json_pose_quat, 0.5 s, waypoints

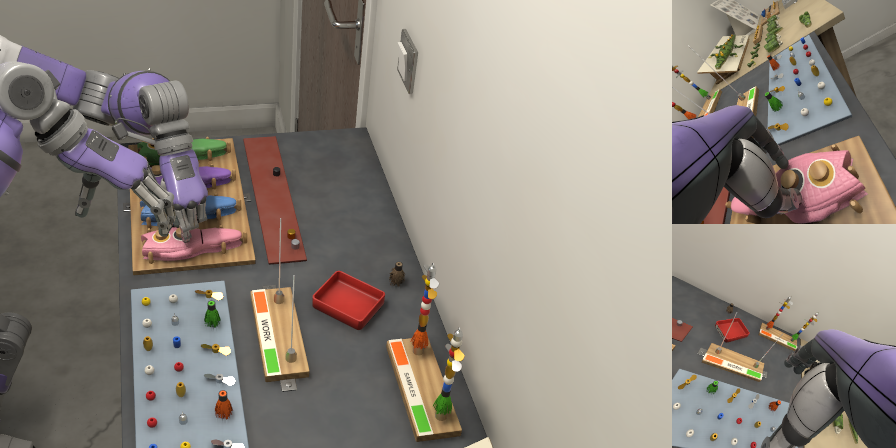R 521 -255 302, 0 0 -100, 100 0 0, 96, tips 15 -12 123, 21 106 124, 4 106 125, -13 107 122. L 534 -1 59, 0 0 -100, -50 86 0, 15, tips 15 -26 124, 15 -68 125, 6 -44 69, -10 -40 63. Base. Camera 828 -1165 1088, -2 76 -65, 100 7 6
{"right": {"position": [0.521, -0.255, 0.302], "rotation": [0.000, 0.707, 0.707, 0.000], "gripper": 0.096, "thumb": [0.015, -0.012, 0.123], "index": [0.021, 0.106, 0.124], "middle": [0.004, 0.106, 0.125], "ring": [-0.013, 0.107, 0.122]}, "left": {"position": [0.534, -0.001, 0.059], "rotation": [0.000, 0.261, -0.965, 0.001], "gripper": 0.015, "thumb": [0.015, -0.026, 0.124], "index": [0.015, -0.068, 0.125], "middle": [0.006, -0.044, 0.069], "ring": [-0.010, -0.040, 0.063]}, "base": [0.000, 0.000, 0.000]}

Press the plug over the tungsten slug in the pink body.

{"left": {"position": [0.534, -0.001, 0.076], "gripper": 0.016, "thumb": [0.015, -0.025, 0.124], "middle": [0.006, -0.044, 0.073], "ring": [-0.010, -0.040, 0.065]}}
